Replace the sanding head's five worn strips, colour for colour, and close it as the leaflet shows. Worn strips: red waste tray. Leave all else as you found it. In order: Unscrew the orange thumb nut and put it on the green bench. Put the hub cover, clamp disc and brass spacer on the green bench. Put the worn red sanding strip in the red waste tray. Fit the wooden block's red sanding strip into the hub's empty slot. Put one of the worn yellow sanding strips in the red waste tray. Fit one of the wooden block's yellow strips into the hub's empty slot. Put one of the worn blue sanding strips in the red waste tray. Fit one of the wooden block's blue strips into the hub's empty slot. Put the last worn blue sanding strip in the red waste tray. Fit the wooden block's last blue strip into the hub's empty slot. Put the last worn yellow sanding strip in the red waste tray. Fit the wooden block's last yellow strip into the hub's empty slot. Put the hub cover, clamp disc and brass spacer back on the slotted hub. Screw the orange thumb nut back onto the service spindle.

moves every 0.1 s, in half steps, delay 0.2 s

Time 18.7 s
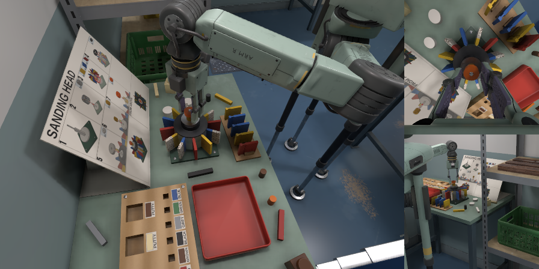C553 R489608355500600500568500427040e572568328

R500500500500600500500
R500500500500570500500
R500500500500538500500
R500500500500514500500
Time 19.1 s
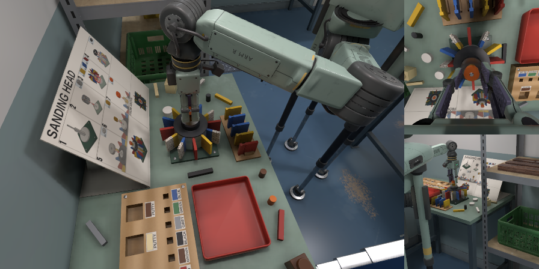C553 R489608355500600500498500400040e572570328

hold
hold
R500500500500498500480
R500500500500490500500
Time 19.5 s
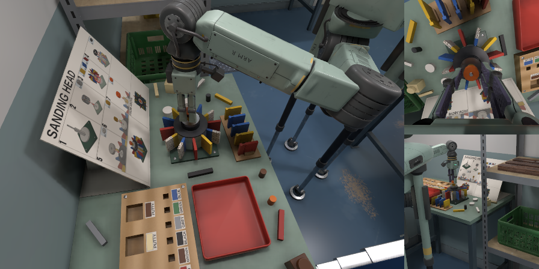C553 R489608355500600500487500401040e572570328

R500500500500466500500
R500500500500438500500
R500498497500410500500e509472505
R500498497500390500500
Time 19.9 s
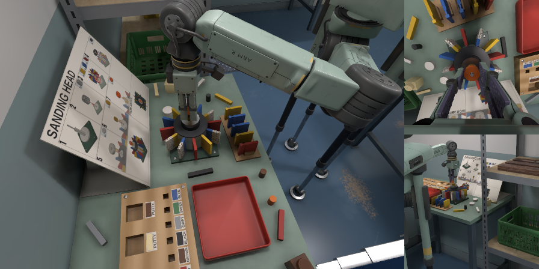C553 R489608356500600500503500400030e572569328

R500498497500382500500
R500498497500378500500
R500498497499378499500
R501498499499378499500
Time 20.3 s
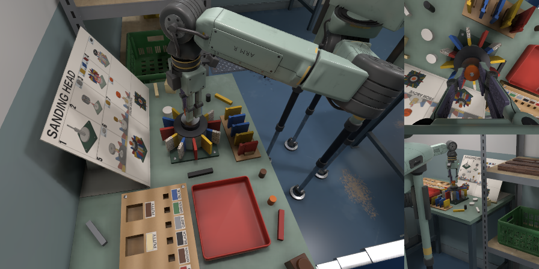C553 R489608356500600500573500432029e574563330

R501498499499376499500e503484506
R501498499499376499500
R501496499500378500500e500494503
R501496499500378500500e499502499
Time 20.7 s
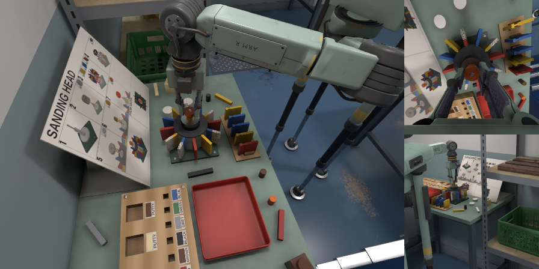C553 R489608355500600500599500513029e575558331

R500496500500376500500e496506499
R500496500500380500500e497502500
R500496500501378499500e499494504
R500496500500380500500e497500500
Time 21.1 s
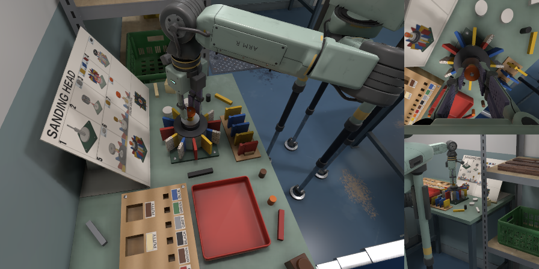C553 R489608355500600500553500585029e575559331

R500496500500376500500
R500496500500376500500e499504499
R500494500500376500500e499500501
R499494501500378500500e497502500
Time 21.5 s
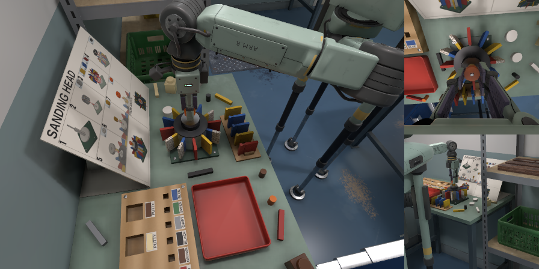C553 R489608355500600500469500595029e575559331

R499494501500376500500e497496503
R497494500500378500500e500494503
R497494500500378500500e497498503
R499494499500378500500
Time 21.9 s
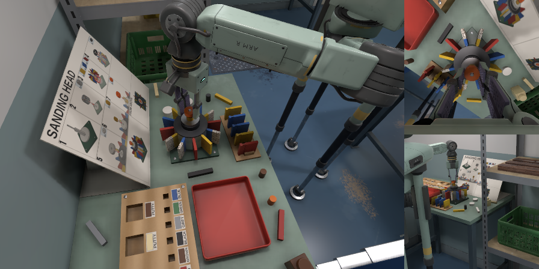C553 R489608355500600500407500536029e575559331

R499494499500376500500e497500500
R499494499500380500500
R499494499500400500500e497488506
R499494499500428500500
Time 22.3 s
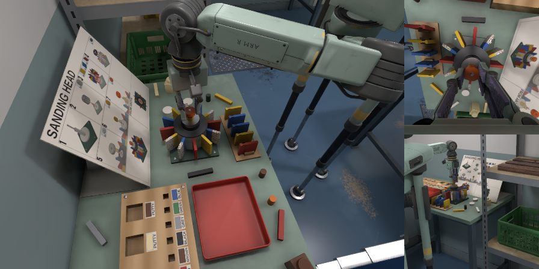C553 R489608356500600500412500452029e576558331

R499494499500460500500
hold
hold
hold
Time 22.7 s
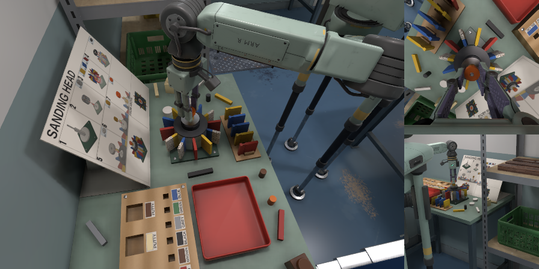C553 R489608356500600500442500419029e576556332

R499496499500502500511
R499496499500510500500
R499496499500534500500
R501498501500562500500
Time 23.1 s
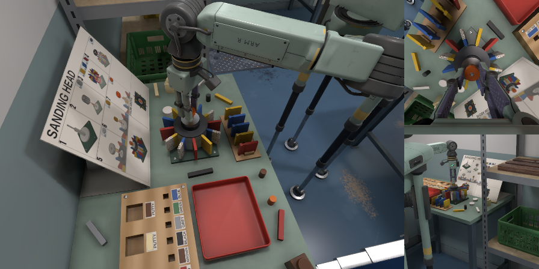C553 R489608355500600500441500419032e576556332

R500502500500592500500
R500502500500612500500
R500500500500620500500
R500502500499622499500e487538490
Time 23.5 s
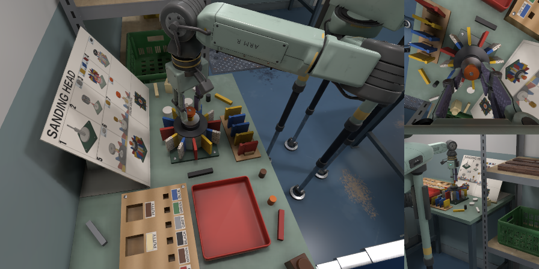C553 R489607355500600500409500458040e575560330

R500502500500622500500
R500502500500622500500
R501500499500622500500e497512497
R500500500500622500500e499496501
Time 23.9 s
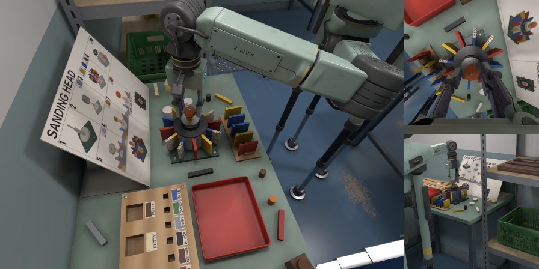C553 R489608355500600500410500543040e573568329

R500500500500622500500
R500500500500622500500e499498501
R500500500500624500500e501496501
R500498500500622500500
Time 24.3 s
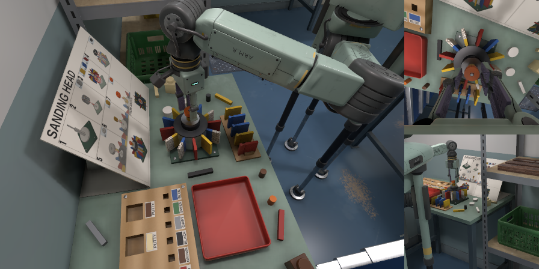C553 R489607355500600500476500597040e572568329

R500500500500622500500e500500500
R500502500500620500500e503496500
R500500500500620500500
R500500500501620501500e503498500
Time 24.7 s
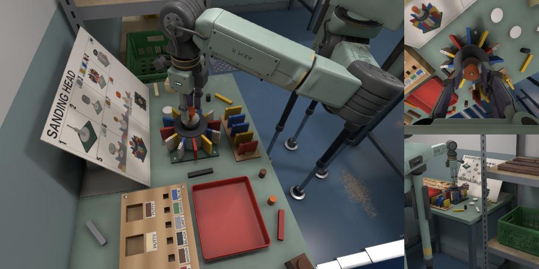C553 R489608355500600500560500580040e572567329

R499500499501620501500
R500498500500624500500e497504500
R500500500500624500500e501494501
R500502500500624500500
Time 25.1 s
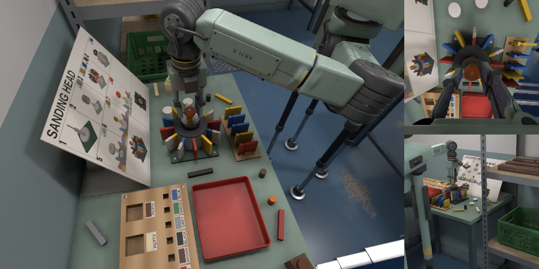C553 R489607355500600500600500505040e572569328

R500500500500622500500e499504499
R500500500500624500500e501494501
R500500500500622500500
R501500501500620500500
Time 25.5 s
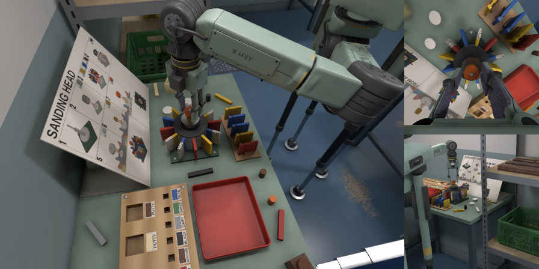C553 R489608355500600500568500426040e572568329

R500500500500598500500
R500500500500570500500
R500500500500538500500
hold
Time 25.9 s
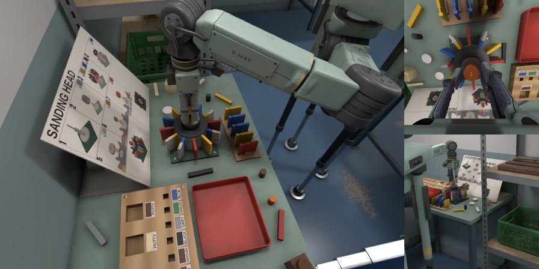C553 R489608355500600500497500400040e571571328

R500500500500502500500
hold
R500500500500500500480
R500500500500498500500
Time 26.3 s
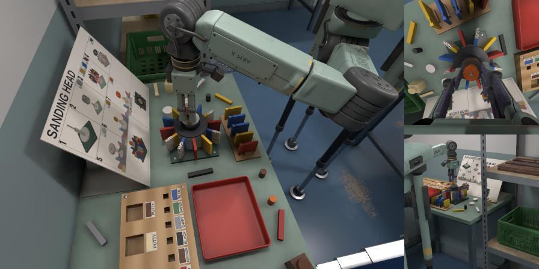C553 R489608355500600500486500401040e571571328

R500500500500490500500
R500500500500466500500
R499500499500440500500
R499500499500410500500e507474504
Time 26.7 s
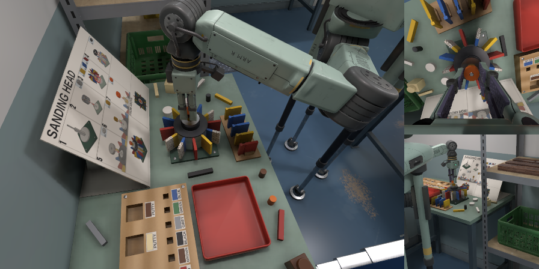C553 R489608355500600500496500400030e571571328

R500498500500390500500
R500498500499378499500
R500498500499376499500
R500498500500376500500
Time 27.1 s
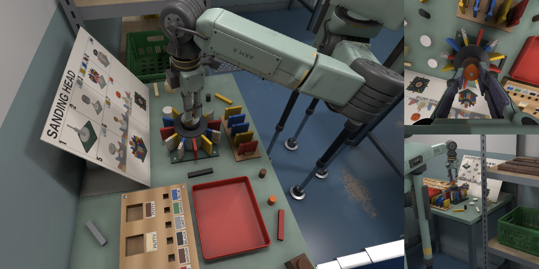C553 R489608355500600500564500423029e573566329

R500498500500378500500
R500498500499378499500
R500498500499380499500e502484507
R500498500500380500500
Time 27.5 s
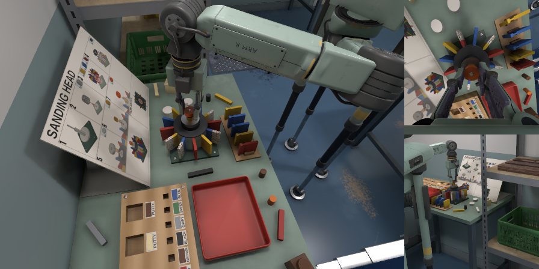C553 R489607355500600500600500502029e575559331

R500498500500376500500e499500501
R499496499500376500500e497502500
R499496499500380500500e499498501
R499496499500380500500e497500500
